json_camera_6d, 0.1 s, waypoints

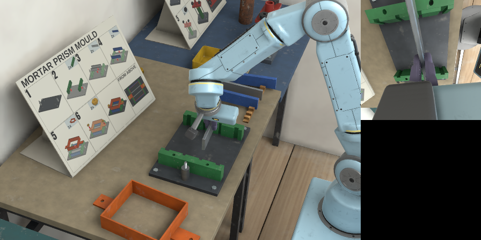R 81 13 1557, 9 55 83, 95 20 -24, 7. Camera 1893, 2 -78 -63
{"arm": {"position": [0.081, 0.013, 1.557], "rotation": [0.300, -0.810, 0.504, 0.949, 0.201, -0.241], "gripper": 0.007}}

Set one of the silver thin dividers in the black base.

{"arm": {"position": [0.077, 0.034, 1.562], "rotation": [0.362, -0.795, 0.487, 0.925, 0.242, -0.292], "gripper": 0.000}}
